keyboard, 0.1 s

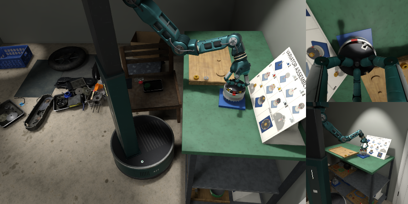R 389 847 917, 0 100 0, -56 0 83, 20, tips 0 -19 136, 16 9 136, -15 9 136. Base. Camera 964, -4 72 69, 100 6 0

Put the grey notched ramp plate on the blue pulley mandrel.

> f1 x15
